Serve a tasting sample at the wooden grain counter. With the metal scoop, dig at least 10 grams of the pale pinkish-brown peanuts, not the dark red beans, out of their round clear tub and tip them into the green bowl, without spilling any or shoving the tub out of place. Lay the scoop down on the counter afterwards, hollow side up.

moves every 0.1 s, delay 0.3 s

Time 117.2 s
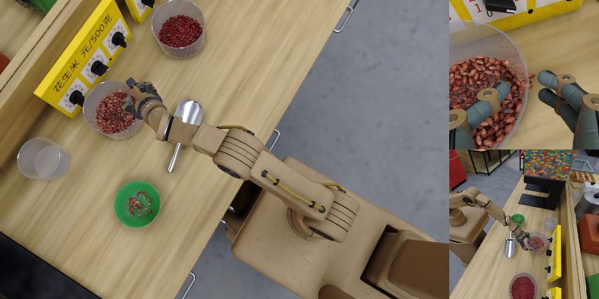C579 R444725330449563559576500565024t500481622i510518623m490519623e509655277

R500506502
R500505501
hold
hold
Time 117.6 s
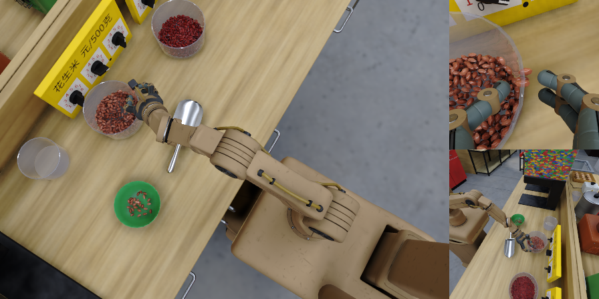C579 R444729331451563560578500563024t500481622i510518623m490519623e507659277

hold
Rt500505500i500496501m500494500
hold
Ri500496500
Rt500505500i500494500m500494500
Rt500505500i500494500m500494500
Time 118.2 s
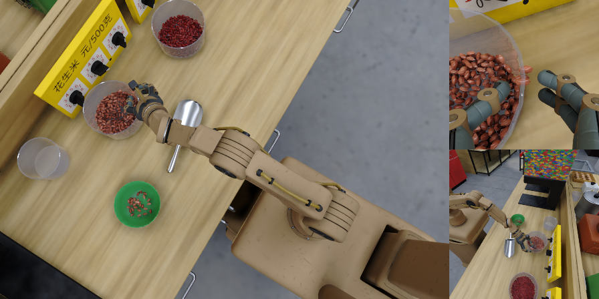C579 R444730331451563560578500563020t500482622i510517623m490517623e507660277

Rm500494500
Rt500505500i500494500m500494500
Rt500505500i500494499m500494499
Rt500499500i500494500m500494500
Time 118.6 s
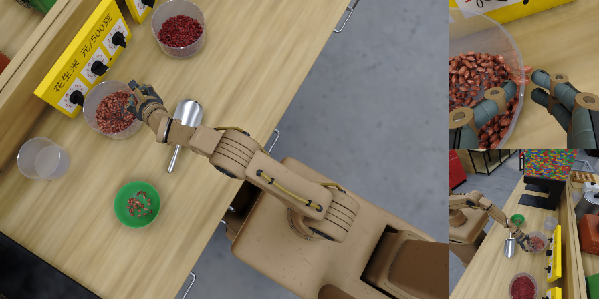C579 R444730331451563560578500563008t500488622i510511624m490510624e507660277

Rt500499500i500493500m500494500
Ri500493499m500497500
Ri500491498m500500499
Rt500506498i500493497m500495498
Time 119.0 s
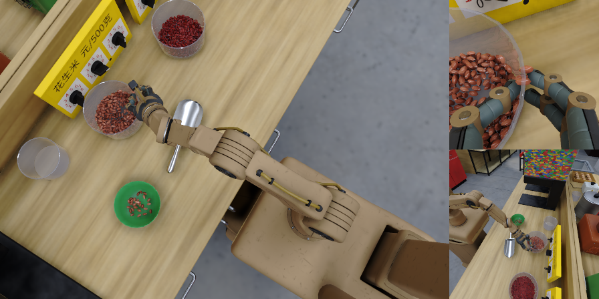C579 R444730331451563560578500563003t500490623i510509624m490505623e507660277

Rt500512495i500489495m500490496
Rt500518491i500487492m500486493
Rt500518491i500486492m500485492
hold
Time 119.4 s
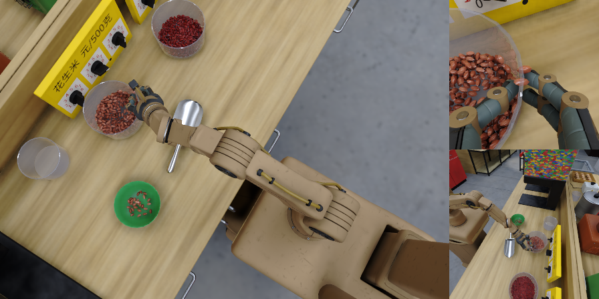C579 R444730331451563560578500563000t500489622i510504624m490503624e507660277

hold
hold
hold
hold
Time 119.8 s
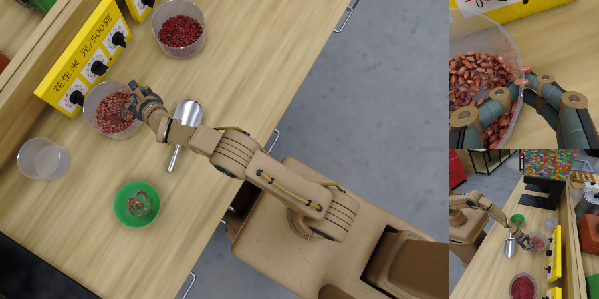C579 R444730331451563560578500563000t500491622i510503623m490502623e507660277

Ri500487493m500486493
Rt500512494i500493495m500492495
Rt500501498i500505499m500504499
Rt500492500i500514500m500514500
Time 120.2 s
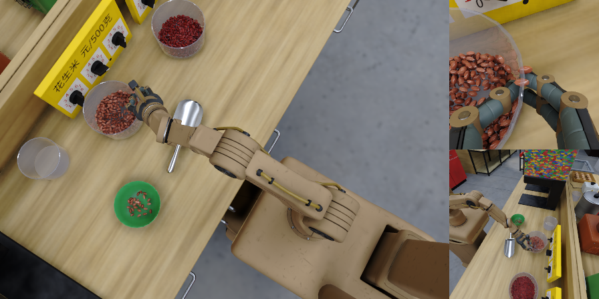C579 R444730331451563560578500563000t500491622i510503623m490502623e507660277

Rt500490500i500514500m500515500
Rt500489501i500513500m500513500
Rt500495500i500506500m500507500
Rt500499500m500502500
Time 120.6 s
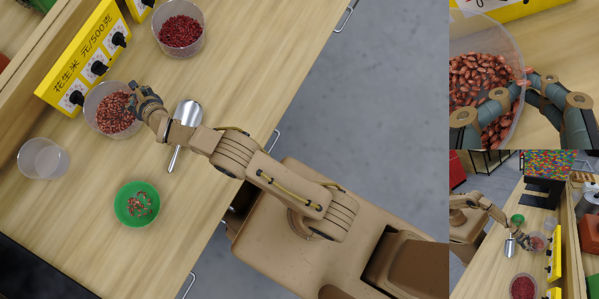C579 R444730331451563560578500563007t500488621i510510623m490509623e507660277

hold
R502499500
R503497499
R503496498
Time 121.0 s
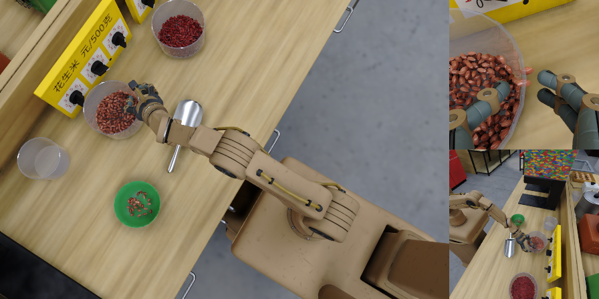C579 R444730331451563560578500563023t500481622i510518623m490518623e507660277

R502497498
hold
R501499501
hold
